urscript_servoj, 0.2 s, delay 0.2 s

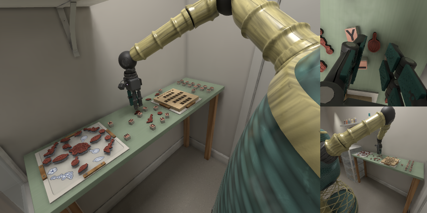R joints 125 34 41 98 -62 -63 -40, 782 -220 68, 0 0 -100, 99 -11 0, 33. Torso joints 502. Base. Camera 158 164 453, 64 -58 -51, -70 -71 -8
servoj([2.1898, 0.6018, 0.7175, 1.7048, -1.0752, -1.0989, -0.6983])
rq_move(180)
set_torso([0.502])
set_base([0.000, 0.000, 0.0000])

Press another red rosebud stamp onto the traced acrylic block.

servoj([2.1871, 0.6003, 0.7172, 1.7023, -1.0745, -1.0969, -0.6992])
rq_move(208)
set_base([0.000, 0.000, 0.0004])
